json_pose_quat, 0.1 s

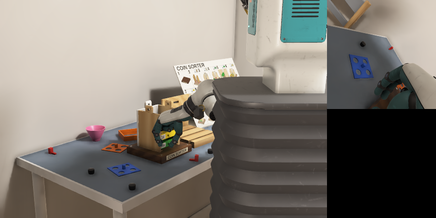R 268 -311 90, 16 -21 -97, 97 -13 19, 19, tips 15 30 124, 23 64 125, 6 64 125, -10 41 66, -21 39 59. Base. Camera 256 935 516, 2 -97 -24, -100 -1 -1
{"arm": {"position": [0.268, -0.311, 0.090], "rotation": [0.132, 0.753, 0.645, -0.006], "gripper": 0.019, "thumb": [0.015, 0.030, 0.124], "index": [0.023, 0.064, 0.125], "middle": [0.006, 0.064, 0.125], "ring": [-0.010, 0.041, 0.066], "little": [-0.021, 0.039, 0.059]}, "base": [0.000, 0.000, 0.000]}

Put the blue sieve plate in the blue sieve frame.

{"arm": {"position": [0.302, -0.302, 0.077], "rotation": [0.127, 0.700, 0.703, -0.003]}}
